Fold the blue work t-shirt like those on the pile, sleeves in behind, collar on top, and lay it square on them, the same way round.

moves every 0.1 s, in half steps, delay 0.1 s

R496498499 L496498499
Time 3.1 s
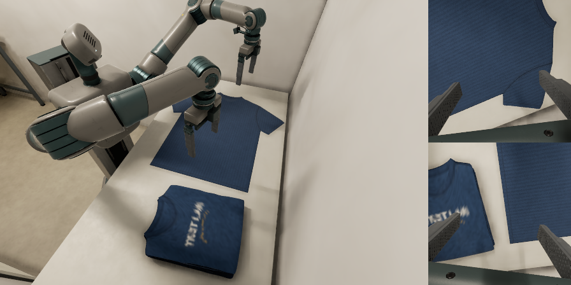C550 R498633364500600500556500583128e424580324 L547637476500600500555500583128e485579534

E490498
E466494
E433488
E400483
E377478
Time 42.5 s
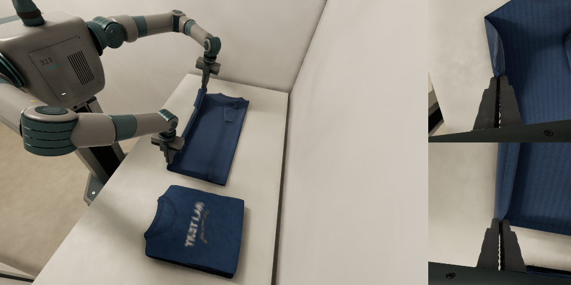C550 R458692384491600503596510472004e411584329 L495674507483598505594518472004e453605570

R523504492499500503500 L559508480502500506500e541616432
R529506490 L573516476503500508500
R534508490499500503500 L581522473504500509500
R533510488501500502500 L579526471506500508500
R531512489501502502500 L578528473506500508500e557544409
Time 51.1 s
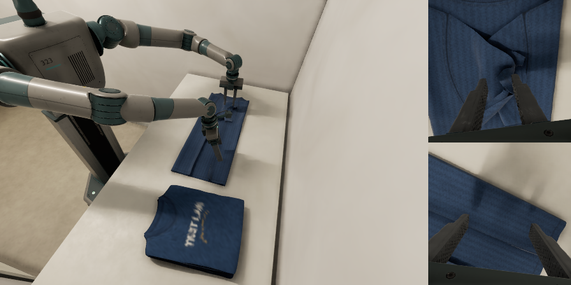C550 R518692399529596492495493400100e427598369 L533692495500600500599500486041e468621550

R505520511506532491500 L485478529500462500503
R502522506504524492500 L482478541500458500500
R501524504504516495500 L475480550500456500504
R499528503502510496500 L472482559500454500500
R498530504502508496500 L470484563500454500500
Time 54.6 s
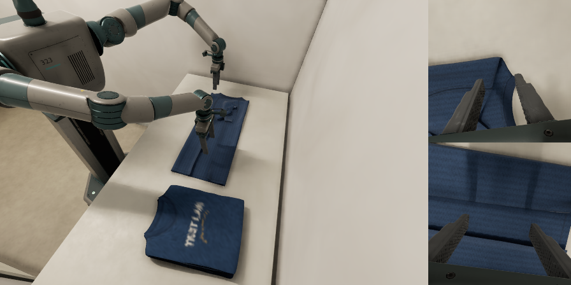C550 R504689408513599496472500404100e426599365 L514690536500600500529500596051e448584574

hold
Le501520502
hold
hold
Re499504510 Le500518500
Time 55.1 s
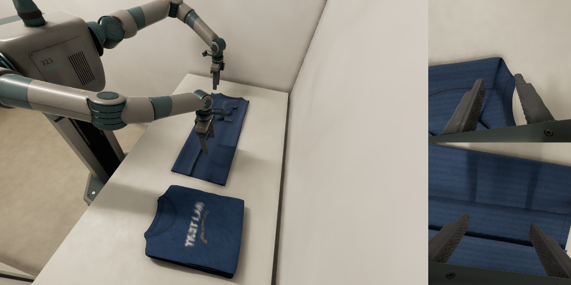C550 R504689408513599496472500404100e426600365 L514690536500600500529500596051e447586575

hold
hold
Re502506511 Le500522500
hold
hold
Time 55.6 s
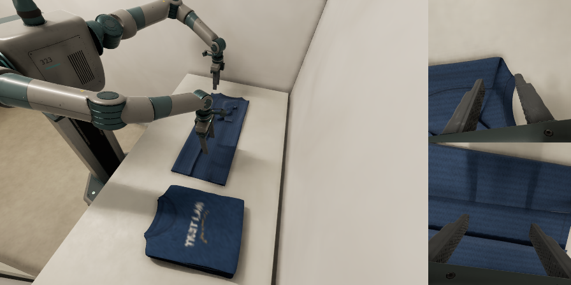C550 R504689408513599496472500404100e426600365 L514690536500600500529500596051e447588576

Re502504511 Le502514499
hold
hold
Re499504510 Le502514499
hold
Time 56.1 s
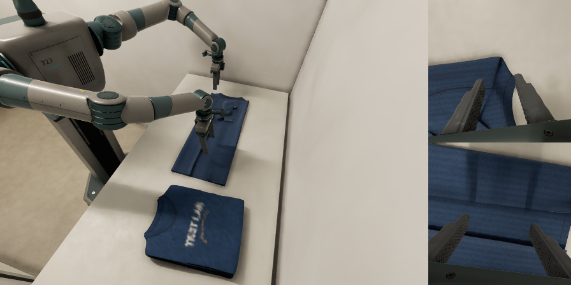C550 R504689408513599496472500404100e426599365 L514690536500600500529500596051e446590576

hold
Re502504511 Le502516499
hold
hold
Re499504510 Le502514499
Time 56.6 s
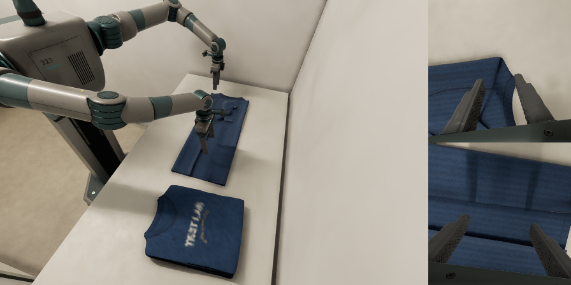C550 R504689408513599496472500404100e426599365 L514690535500600500529500596051e445592577

hold
L499496498
Re501506509 Le502516499
hold
Le501516497
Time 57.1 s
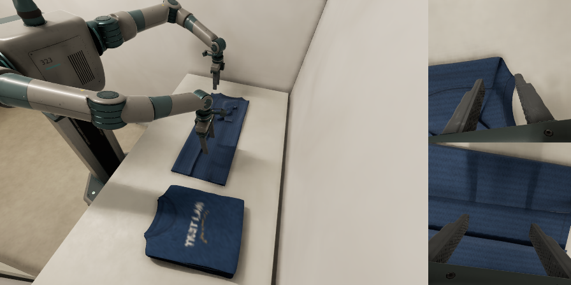C550 R504689408513599496472500404100e426599365 L514690536500600500529500596051e445594577

hold
Re498506508 Le502516499
hold
Le501518497
Le499522498
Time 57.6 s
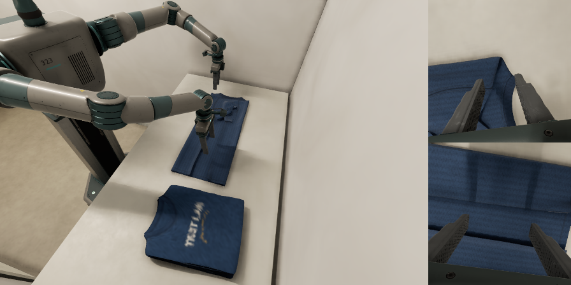C550 R504689408513599496472500404100e426599365 L514690536500600500529500596051e444597577

hold
Le499520498
Le501520497
Le501524497
Le498526497
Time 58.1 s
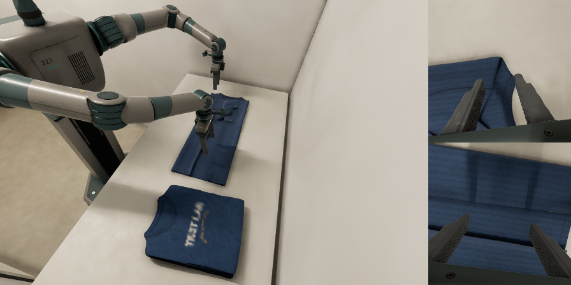C550 R504689408513599496472500404100e426600365 L514690536500600500529500596051e442602578

hold
hold
hold
hold
hold
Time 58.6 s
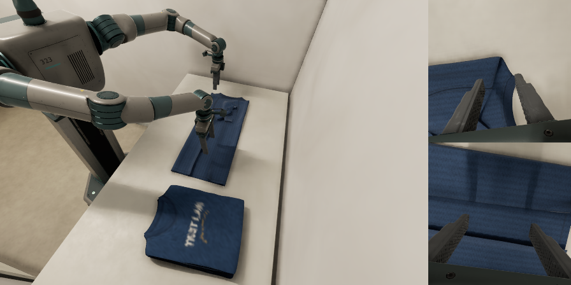C550 R504689408513599496472500404100e426599365 L514690535500600500529500596051e442606578

hold
L498496494 B500500502
L501496487500502500500 B501501504
L503498479500504500500 B501501507
L506498472500504500500 B502502509
L507498467500506500500 B502502511
L508496460500506500500 B503503513
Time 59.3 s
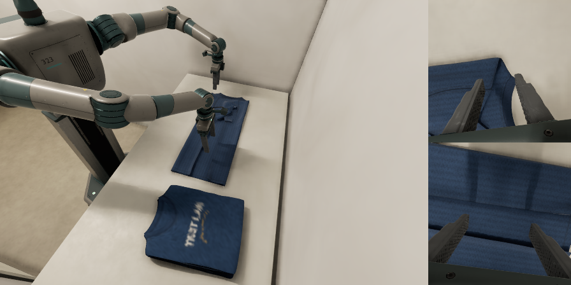C550 R505689411513599496473500404100e428599367 L514690536500600501528500596051e443602578

L508496453500508500500 B503503516
L512496446499508498500 B503503518
L514498441499510498500 B503503519
L514496436499510498500 B503504520
L515496432500510500500 B504504521
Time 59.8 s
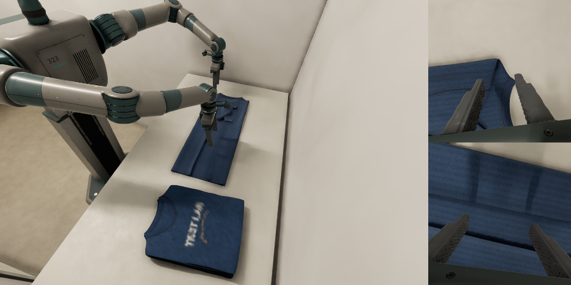C550 R509689422513599497479500402100e435599373 L513690537500600501528499596051e446593580

L514496429498510501500 B504504522
L516496426500512500500 B504504523
L518496424500512500500 B504504524
L517496423500512500500 B505504524
L518496422498512501500 B505504524
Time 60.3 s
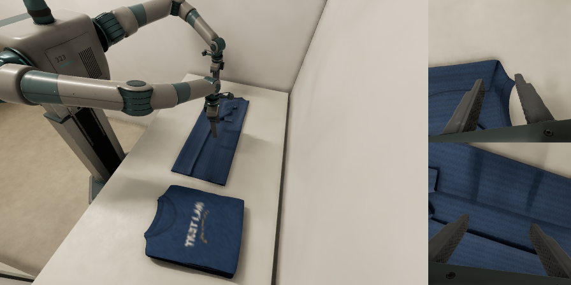C550 R514689437514599498488500401100e444599382 L513690538500600501528499596051e450584581

L519498422497512499500 B504505523
L517498426499512498500 B504505523
L517496427499512498500 B504504522
L515496431500512500500 B504503522
L516496431500510500500 B503504520
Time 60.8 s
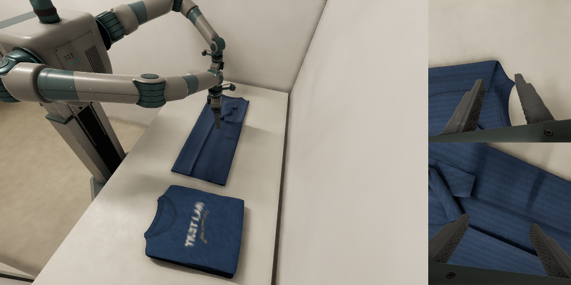C550 R517689453514599499496500400100e452599392 L513690538500600501527499596051e454579581

L515498436500510500500 B503504519
L514498443498508501500e543490457 B503503517
L510498451498508501500 B503502516
L510496454500506500500 B503502513
L508494461499506498500 B502502511
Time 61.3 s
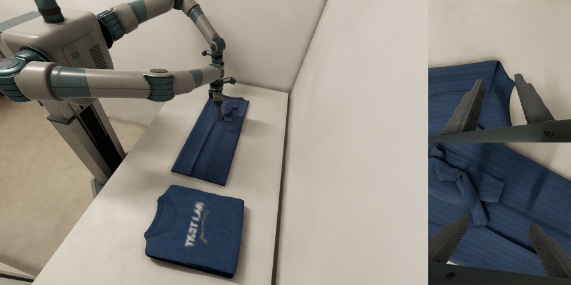C550 R519689466514599500503500400100e458599400 L513691538499600500527500596051e456577581

L506496467499506498500 B502502509
L504498476 B501502507
L502498483 B501501505
hold
hold
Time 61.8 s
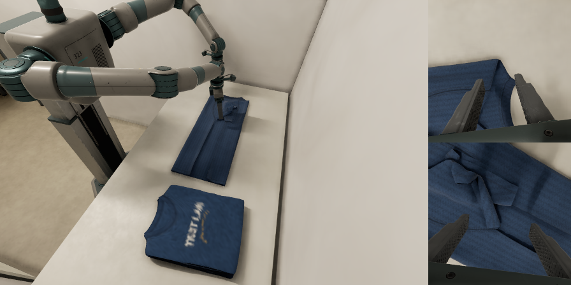C550 R519689472514599501506500400100e460599404 L513690537500600500528500596051e457576581

hold
hold
hold
L498498499
R497498497
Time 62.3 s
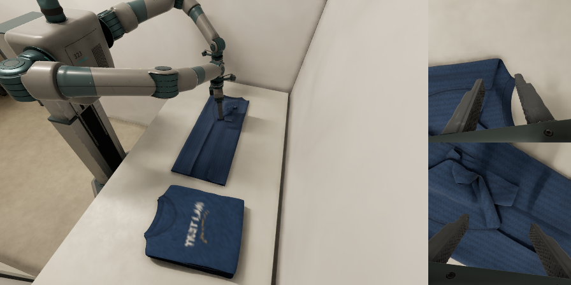C550 R519689471514599501506500400100e460599404 L513690536500600500528500596051e457576581

R496498493 L498496492 B500500502
R497498488500502500500 L500496490500502500500 B501500503
R496496484 L501496485 B501500505
R495498481500504500500 L504498483500504500500 B502501506
R495498477 L505498478 B502501507
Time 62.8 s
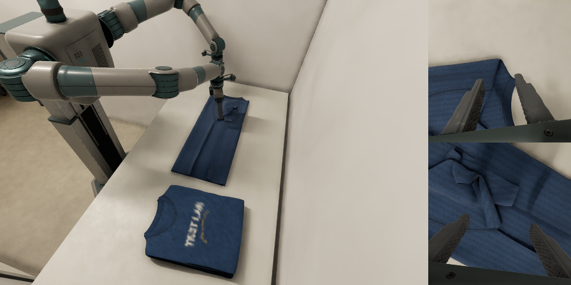C550 R519689472514599501507500400100e461599404 L513690536500600500528500596051e457576581

R496498474500504500500 L505498476500504500500 B502501508
R496498470500504500500 L506498470500504500500 B502500510
R493496465500506500500 L505496466500506500500 B503501512
R494496460500508500500 L507496462500506500500 B503501513
R494496458500508500500 L511498459500508500500 B503501513
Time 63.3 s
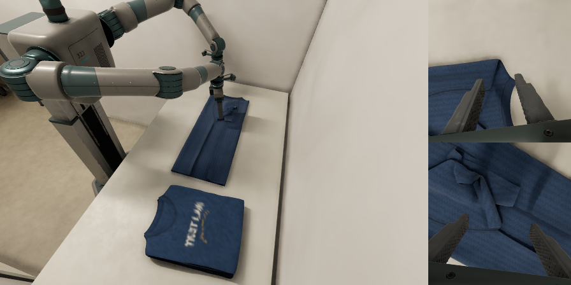C550 R519689472514599501507500400100e465598402 L513690537500600500527500596051e457576581

R494498454500508500500 L510498455500508498500 B504501514
R493496450500508500500 L512496451500508498500e532494464 B504501516
R493498446500508500500 L512496449500508500500 B504501518
R490498445500508500500 L512498448500510500500 B504501518
R490498441500510500500 L513496444500510500500 B505502519
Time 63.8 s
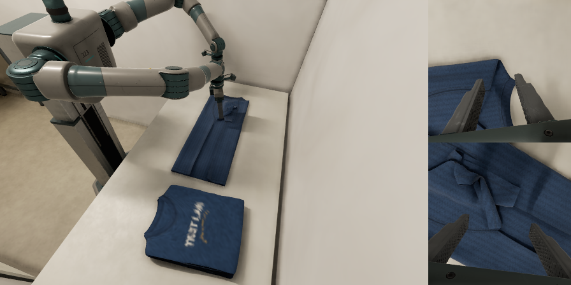C550 R519689472514599501507500400100e471596400 L513690537500600500527500596051e457575581

R491498439500510500500 L515498440500510500500 B505502520
R491498437500510500500 L516498438500510500500 B505502521
R492498432500510500500 L516498436500512500500 B505501521
R491498430500512500500 L517496433500512498500e541500453 B505501522
R490498428500512502500 L516498431500512498500e541500452 B506502523
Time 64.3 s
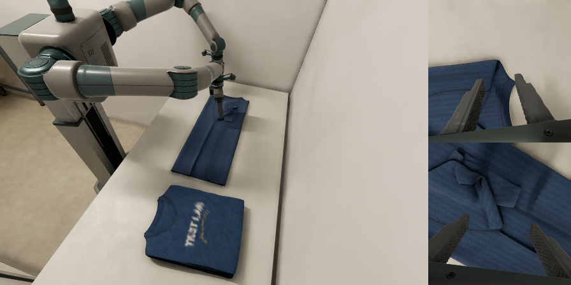C550 R519689472514599501507500400100e479594397 L513690537500600500527500596051e458575581

R489498428500512502500 L517498429500512500500e542502450 B506502523
R490498428500512500500 L518498430500512500500e543504449 B506502524
R492498426500512500500 L520498428500512500500e542506450 B506502524
R489496424500514500500 L519496426500512498500e543502447 B506502524
R490498422500514500500 L518498425500512500500 B506502525
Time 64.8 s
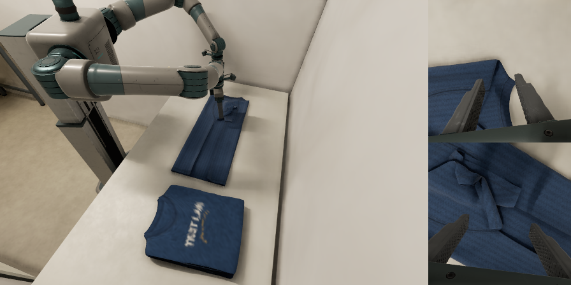C550 R519689473514599501507500400100e488592395 L513690537500600501527500596051e458574581

R490498421500514500500 L518496423500514500500 B506502525
R489498421498512500500 L519496423500514500500 B506502525
R489498423498512502500e497488440 L519498425500514500500 B506502525
R488498422500512502500 L520498426500512500500 B506501525
R490498422500514502500 L519498426498512498500 B506501525
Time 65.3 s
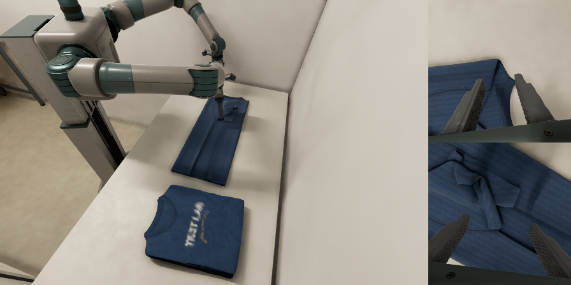C550 R519689472514599501507500400100e496589394 L513690537500600501528499596051e458575581

R491498422500514500500 L519498424498512498500e537508451 B506502525
R490498423500512500500 L518498426500512498500e539506448 B506502524
R489498427500512500500 L519498428500512500500e541506444 B505502524
R490498427500512500500 L519498428500512500500 B505502524
R489498428500512500500 L517496430500512500500 B506502523
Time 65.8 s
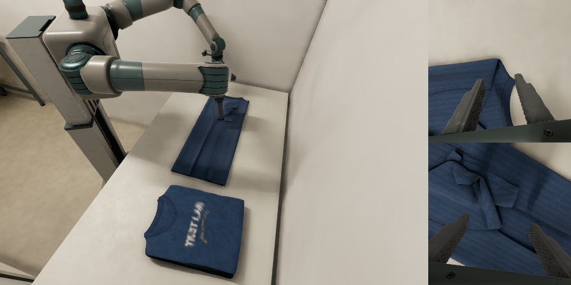C550 R519689472514599501507500400100e504587393 L513690537500600500527499596051e457575580

R490498430498512501500 L516496432500512500500 B506502522
R493500432498512501500 L517498434500512500500 B505501521
R493500436500510500500e494496446 L516498436500512500500 B505501521
R491498437500510500500e494492450 L514498437500510500500 B505501520
R491498441500510500500 L514498442500510500500 B505502519
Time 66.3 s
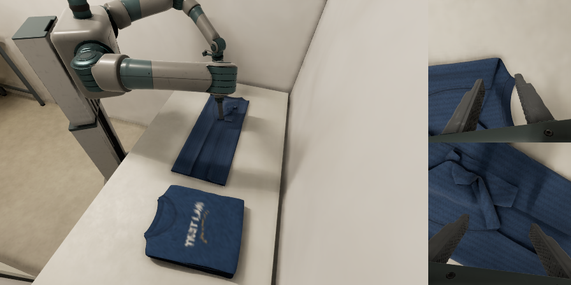C550 R520689471514599501506500400100e511587394 L514690536500600501528500596051e456577580

R491498442500510500500 L514500446500510500500e525508462 B504502518
R493498447500510500500 L513498450499510497500e526504462 B504501517
R492498450500508500500 L513498452499508497500 B504501516
R492498452500508500500 L513496454501508498500 B504501515
R493498457498508499500 L510498457500508500500 B503501514
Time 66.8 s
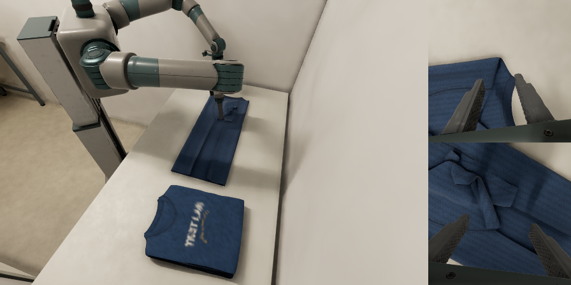C550 R520689471514599501506500400100e516585394 L514690536500600500528500596051e456577579

R494498461 L508498462 B503501513
R493498465499506502500 L507498466500506500500 B503501511
R494498467499506502500 L506498470 B502501510
R495498472 L506498472500506500500 B502501509
R495498476500504500500 L504498476 B502500508
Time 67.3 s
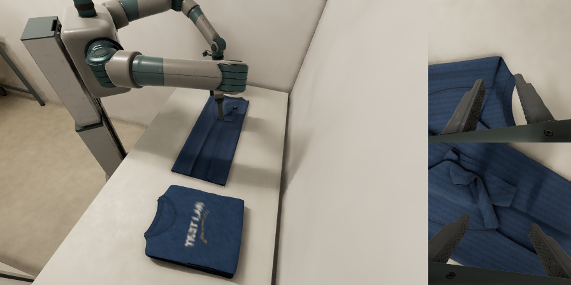C550 R519689470514599501506500400100e519585394 L514690536500600501528499596051e455578579

R496498480 L505498480 B502500506
R497500483500504500500 L502500486500502500500 B501500504
R496498489 L501498489 B501500503
R496498494 L499498493
hold
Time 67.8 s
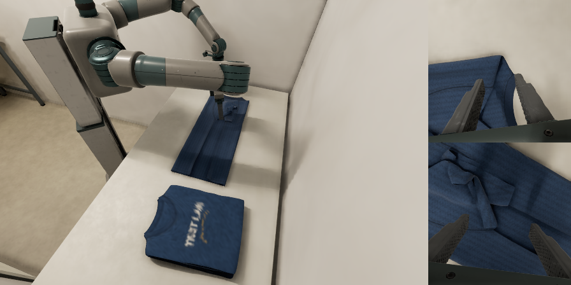C550 R520689470513599501505500400100e520586393 L514690535500600501528500596051e455579578

R498498499 L498498499
hold
hold
R508494512500502500493 L497500501
R519492525499504502486
R532488539499508502500 L496502503498500499500
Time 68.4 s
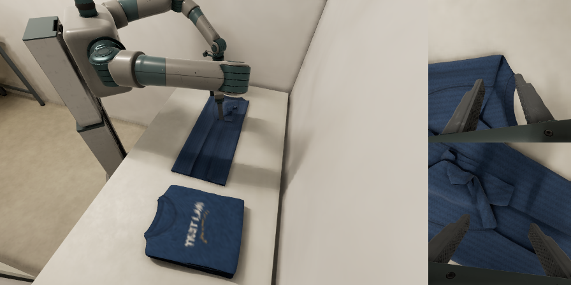C550 R520689470513599501505500400093e521586393 L514690534500600501529499596051e455579578

R540488547499510502493 L496504505497500501500
R547486555501512503500 L496506505
R551488561500512504493e506502558 L494506504497500501500
R557490566500512504500e506506569 L495506502
R559490572500514504492e504508577 L494506504497500501500
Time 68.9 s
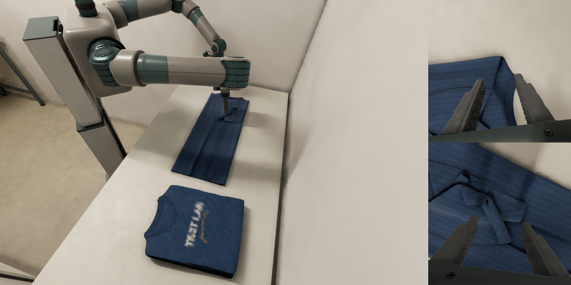C550 R529687479511599499498500400072e522586402 L514691535499600499529501596051e455580579

R561494577500514504500e501512582 L494508504497500501500
R562494580500516504493 L494506504
R561496583498516504500 L496506505496500500500
R559498582498516504493 L494506504
R555506581498514504500 L496506505
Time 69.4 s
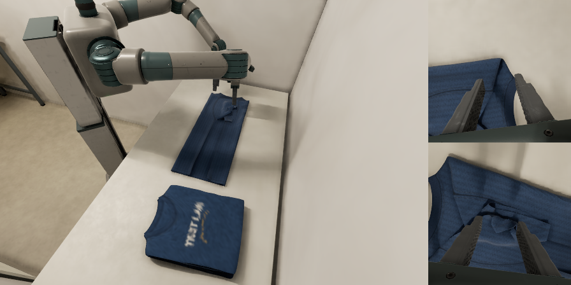C550 R542686495506600498487499401057e522588419 L514693536499600497529503596051e454582580

R554512578497514505500 L496506505497500501500
R550522574497514505500 L496506503497500501500
R546526568497512505500 L495506502
R541528563498512504500 L495504502498500499500
R536528556496510503500 L495504502498500499500
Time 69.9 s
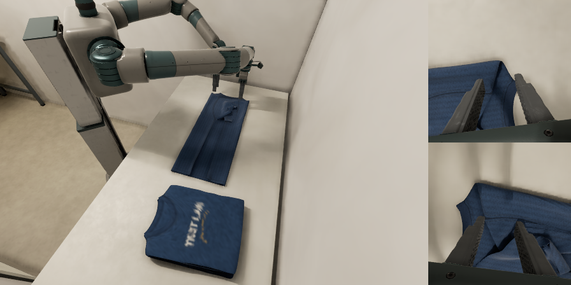C550 R554690512501600495477495403050e518596441 L513695537498600495529505596051e453584581

R530526549497510501500
R522524539497506501500 L497502501497500501500
R513514524 L497500501
hold
R500500500501502498500
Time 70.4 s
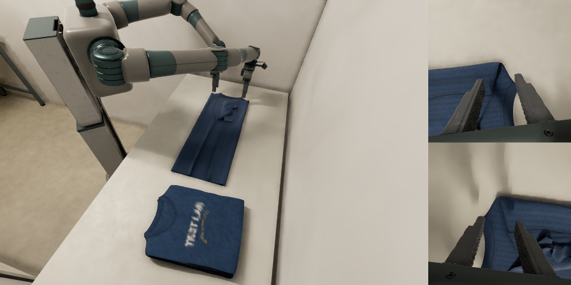C550 R561695522497600493471493404050e508606464 L513696537498600494529507596051e453585582

hold
R496498494
hold
hold
hold
